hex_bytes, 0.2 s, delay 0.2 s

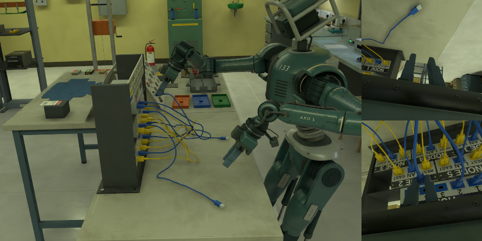R -106 469 1531, -54 84 0, 1 0 -100, 13. L 128 557 1058, -58 81 7, -13 -1 -99, 25. Base. Camera 1615, -1 37 93, 100 3 0

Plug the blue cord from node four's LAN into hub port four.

7B57FF84C800800800FFF800800800800800800C51800800800
